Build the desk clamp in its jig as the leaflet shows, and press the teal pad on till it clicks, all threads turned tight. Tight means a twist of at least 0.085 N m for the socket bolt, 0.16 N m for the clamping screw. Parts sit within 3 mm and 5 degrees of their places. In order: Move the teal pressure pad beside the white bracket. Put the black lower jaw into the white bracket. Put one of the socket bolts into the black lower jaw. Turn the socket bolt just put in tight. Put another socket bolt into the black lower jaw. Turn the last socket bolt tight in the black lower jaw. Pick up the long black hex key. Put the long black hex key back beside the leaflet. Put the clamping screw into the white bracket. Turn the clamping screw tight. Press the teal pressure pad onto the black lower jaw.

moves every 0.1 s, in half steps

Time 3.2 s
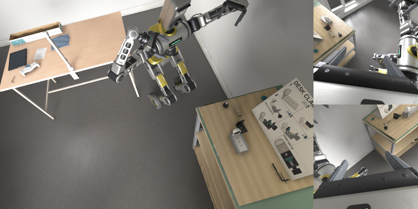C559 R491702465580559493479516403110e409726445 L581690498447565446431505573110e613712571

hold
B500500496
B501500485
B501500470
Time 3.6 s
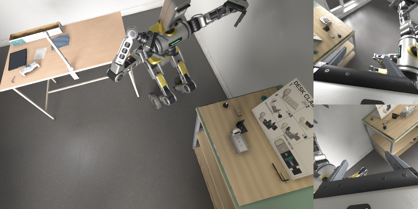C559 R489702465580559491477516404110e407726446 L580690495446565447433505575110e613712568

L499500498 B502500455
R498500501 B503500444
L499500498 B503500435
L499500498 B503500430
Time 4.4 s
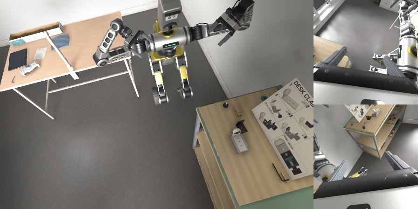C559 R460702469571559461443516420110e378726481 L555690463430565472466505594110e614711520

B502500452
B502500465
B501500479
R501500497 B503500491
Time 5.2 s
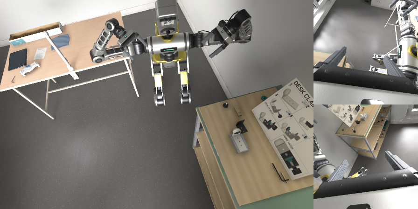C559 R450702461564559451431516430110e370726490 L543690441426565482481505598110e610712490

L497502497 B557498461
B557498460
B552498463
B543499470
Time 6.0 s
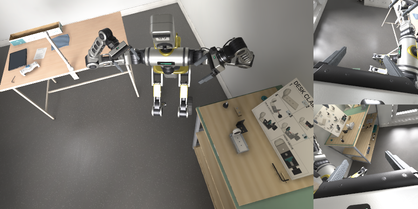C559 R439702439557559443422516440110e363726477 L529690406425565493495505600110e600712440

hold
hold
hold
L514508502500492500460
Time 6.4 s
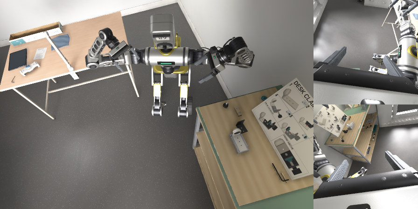C559 R439702439557559443422516440110e363726478 L529690406425565493494505600110e600712441

L532518503500480500460
L562532507503462501460
L586544510503448501460
L600552512503440501462
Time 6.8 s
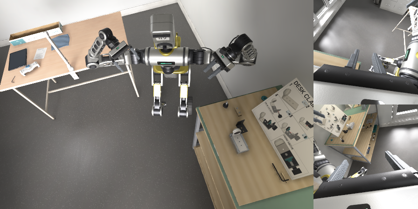C559 R439702439557559443422516440110e363726477 L543698408430565471464503593031e610719451

L604556513503438501500
L606560512504436498500
L606562512504434498500
L606562512504434500500
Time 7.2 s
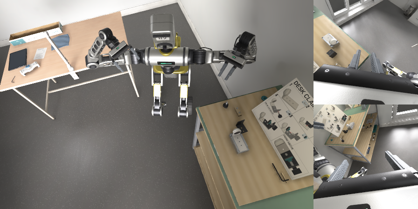C559 R439702439557559443422516440110e363726477 L566711410451566443425501566031e618734468

L607562514504436500500
L609564513504436500500e503566560
L608566511504434500500e498562560
L606566512504434498500e494558560
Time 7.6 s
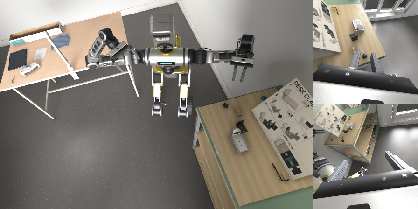C559 R439702439557559443422516440110e364726477 L589725413482567428403499523031e619748482

L607568514504434498500
L606568512504436500500
L606570512504436500500
L604570513504436498500e483530551
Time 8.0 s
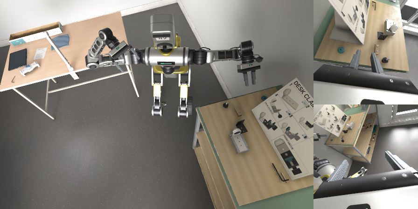C559 R439702439557559443422516440110e363726477 L612740416517569430403499475031e616757496

L604570513502436499500e483522545
L601572510503438501500e486512537
L595572506503444501500e490504526
L575568495502460499500e494502516
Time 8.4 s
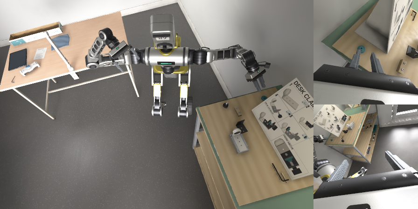C559 R439702439556559443422516440110e363726477 L633755417544571445422499437031e613761504

L553560487502476499500e497502508
L532544483
L516528486
L506512493
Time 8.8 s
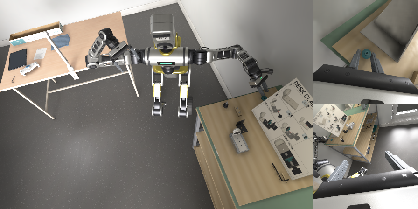C559 R439702439556559443422516440110e363726477 L639763415548571448427500432031e612761505

hold
hold
L499488498
L496474502
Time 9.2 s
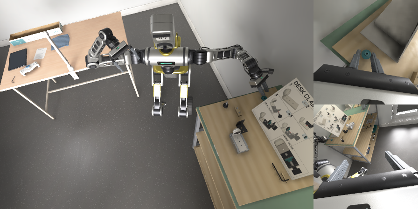C559 R439702439556559443422516440110e363726477 L639762414548571448427500432031e613761505

L486454508
L476448515500498500500
L482482508
L494524496e496510506
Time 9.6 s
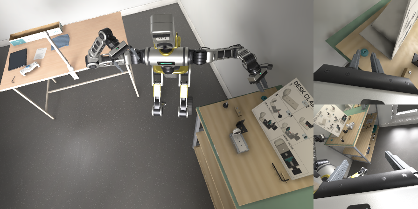C559 R439702439557559443422516440110e363726477 L635756416548571449427500431031e614758503

L505538491e494512507
L507528490e496506506
L506516493e498502505
Le499502503
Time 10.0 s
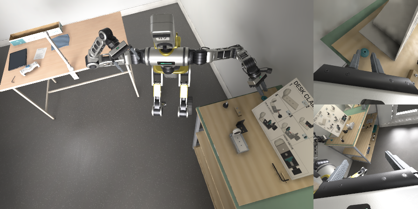C559 R439702439556559443422516440110e363726477 L637761414548571449427500431031e613760504

hold
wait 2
L505508496
L510518489
L512524488
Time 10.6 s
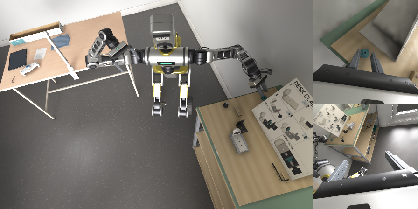C559 R439702439556559443422516440110e363726477 L638763413548571449427500431031e613760504

L510522489
L511518491499500498500
L509514490
L506512493
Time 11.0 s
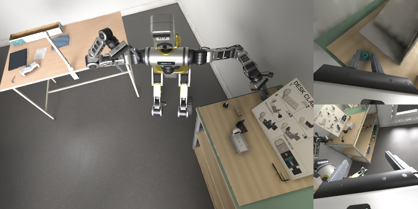C559 R439702439556559443422516440110e363726477 L640767411549570449427500431031e613760504

L504508494
L504506498
L504502498
L502502499
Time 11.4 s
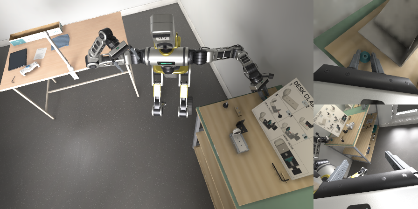C559 R439702439556559443422516440110e363726477 L641768410549570448427500431031e613760504

hold
hold
L500500500500500500470
hold
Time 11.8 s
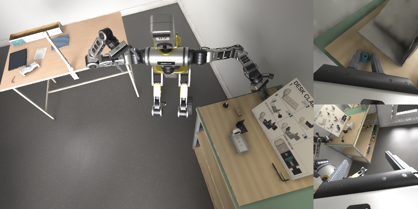C559 R439702439556559443422516440110e363726477 L641769410549570448427500431026e613760504

hold
hold
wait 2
L500488500
L497474499e504502485
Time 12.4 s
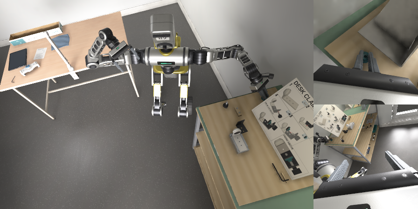C559 R439702439556559443422516440110e363726477 L641768410549570448427500431015e613759504

L486456498500504500500
L471442493500508500500
L440438488502516499500
L410442481502524499500
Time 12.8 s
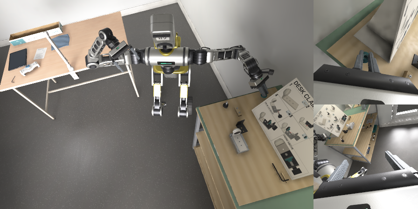C559 R439702439556559443422516440110e363726477 L634757409546570446423500436015e615757499

L394448479500528500500e512482459
L390454479501530502500e513482455
L389456477501530502500e513472450
L388456476500530500500e511466442
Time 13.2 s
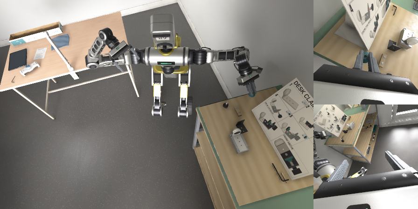C559 R439702439556559443422516440110e363726477 L611746404533571438411501454015e618752489

L386458476498530501500
L387460478501530502500
L387460478501532502500
L386460476500532500500
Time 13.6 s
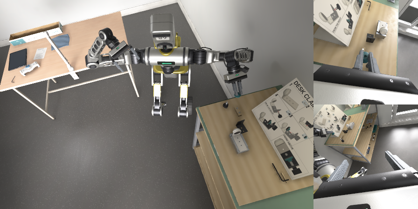C559 R439702439556559443422516440110e363726478 L587737400518571432403500475015e619742476

L386460476500530500500
L386462476500530500500
L386462476498532501500
L387462478499532503500e470440437
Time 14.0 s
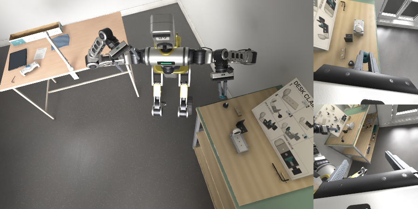C559 R439702439556559443422516440110e363726478 L562729395503571429400501497015e615729460

L385464479501532502500
L385464477500530500500
L385466477500530500500
L389468477498530501500
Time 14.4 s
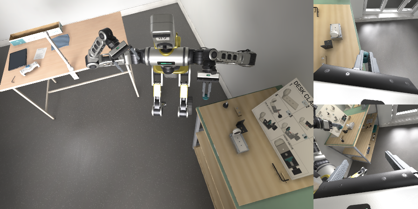C559 R439702439556559443422516440110e363726477 L538721390487571431402501520015e606717445

L404472482498528501500e454462455
L421478485498522501500e459468468
L445484490498514501500
L466490493500510500500
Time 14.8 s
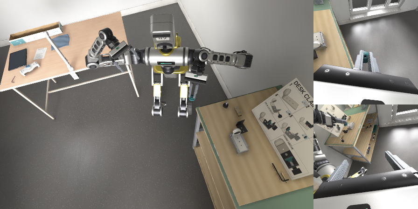C559 R439702439556559443422516440110e363726477 L520716387476571433406501535015e597710437

L486496498
hold
L500500500
hold
hold
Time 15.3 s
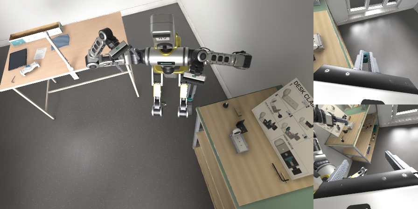C559 R439702439556559443422516440110e363726477 L518716386474571434407501537015e595709436

R500494500e500494500 L500496500e503496501
R500486500e500486500 L500486500e503486501
R500474500e498474501 L500474500e503476501
R500466500e499464503 L500464500e503466501
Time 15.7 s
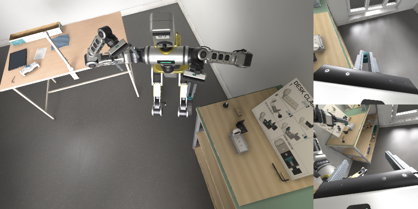C559 R439698439556559443422516440110e364723477 L518711386474571434407501537015e595706437

R500456500e501458497 L500456500e500460500
R500448500e504452489 L500448500e497456499
R500450500e503454492 L500450500e498456501
R500460500e500460500 L500460500e501460502
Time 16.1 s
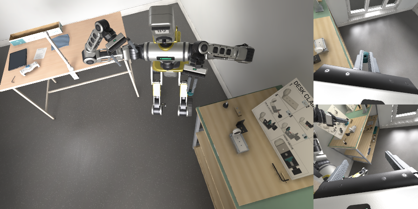C559 R439688439556559443422516440110e364713476 L518701386474571434407501537015e595697436

R500466500e499464503 L500466500e503464501
R500462500e498462501 L502462499e502464499
R500458500e500458500 L502458499e502460499
R500456500e500456500 L500456500e501458502
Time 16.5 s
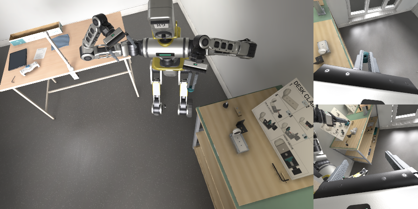C559 R439679439556559443422516440110e364705476 L519693386474571434407501537015e595688436

R500460500e500460500 L500460500e501460502
R500462500e500462500 L500462500e500462500
R500464500e500462500 L500462500e502462499
R500460500e500460500 L500460500e502460499
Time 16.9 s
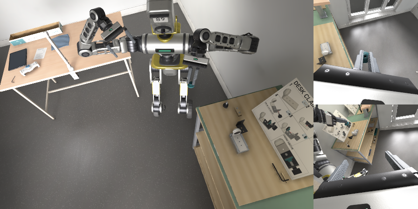C559 R439671439556559443422516440110e364696476 L518684386474571434407501537015e595680436

R500458500e500458500 L500458500e500458500
R500460500e499460503 L500460500e503460501
R500462500e499460503 L500460500e503460501
R500458500e500458500 L500458500e500458500
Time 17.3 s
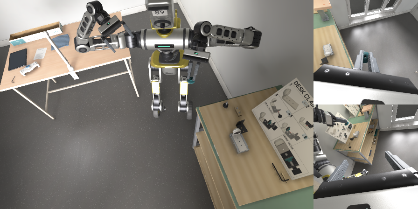C559 R439662439556559443422516440110e364687476 L519675386474571434407501537015e595671436

R500456500e502456499 L500458500e500458500
R500458500e500458500 L500458500e500460500
R500462500e498462501 L500462500e502462499
R500460500e499460503 L498460501e503460501
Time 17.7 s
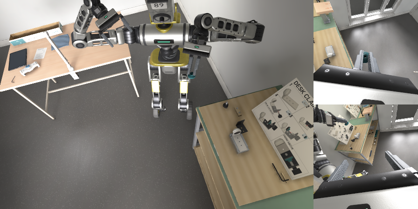C559 R439653439557559443422516440110e364678476 L519666386474571434407501537015e595662436

R500462500e499462503 L500462500e503460501
R500468500e497466508 L500468500e504464500
R500480500e497476508 L500480500e504474500
R500492500e497492503 L500492500
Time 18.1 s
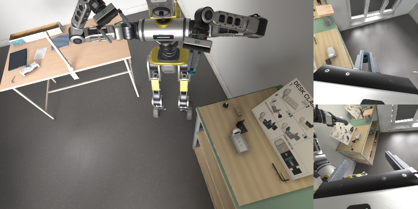C559 R439648439556559443422516440110e363671478 L519661386474571434407501537015e596654437

Re500498500
hold
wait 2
B500500498
B500500490
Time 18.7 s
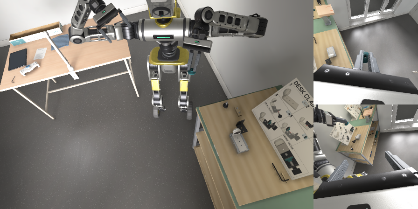C559 R439648439556559443422516440110e363671478 L518661386474571434407501537015e595654436

B502500477
R498498501 L498498501 B504500464
L496500500 B505500452
R498500501 B506500441
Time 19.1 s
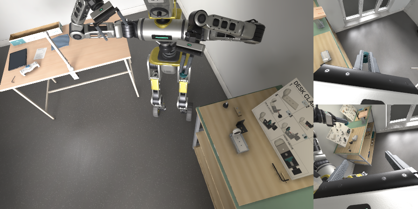C559 R434647442552559438417516446110e362671489 L509661383469571436410501545015e588654425

B506499433
B507499428
B507499425
B508500424
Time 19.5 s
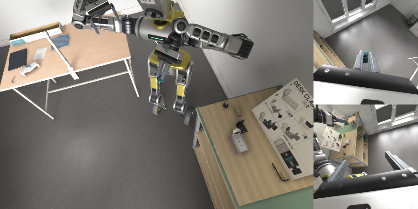C559 R421647454536559428407516467110e361671514 L480661379455571445423501564015e569654403

L500498500 B507500427
B507500432
B506499439
L500500500 B505499449
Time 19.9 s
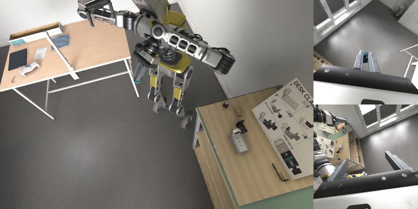C559 R413647467521559422402516486110e366671537 L455661381445571456438501578015e547654387

B504500461
L502500499 B503500473
L504500498501500502500 B501500487
R501500497 L504500498 B503500496
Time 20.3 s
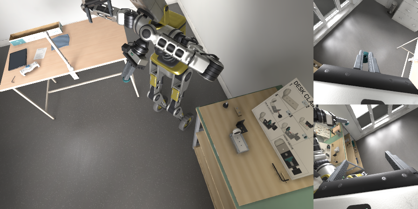C559 R410647472514559421401516495110e370671547 L445661383441571461445500583015e537654381

B511500498
B523500496
B534500494
B543500492
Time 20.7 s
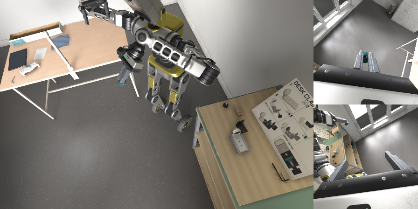C559 R406647468513559421401516496110e364671542 L440660379440570461446500584015e530654374

B551500490
B558499489
B563499488
B566499487
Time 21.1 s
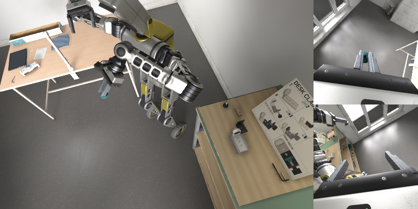C559 R387647451510559420401516499110e350671528 L418661361439570463448500586015e510654355

B568499487
B568499487
B566499487
B563500488
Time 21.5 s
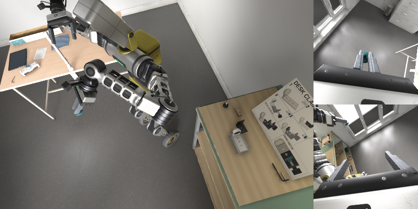C559 R365647434507559420401516503110e331671512 L393661343438571466452500588015e485654333

B558500489
B551500490
B542499492
B533499494
